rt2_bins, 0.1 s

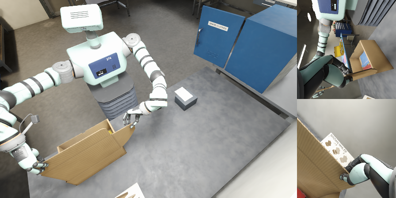R 550 -410 398, 0 0 -100, 100 0 0, 0, tips 14 33 104, 18 42 106, 5 43 105. L 526 -73 277, 29 -60 -74, 85 52 -9, 0, tips 12 -32 103, 17 -41 104, 3 -48 105. Base. Camera 884 -138 925, -54 28 -79, 54 84 -7

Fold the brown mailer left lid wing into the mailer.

0 128 128 128 128 128 128 255 128 128 128 128 128 128 128 128 128 125 128 128 128 128 133 255 128 128 128 128 128 128 128 128 128 128 128 128
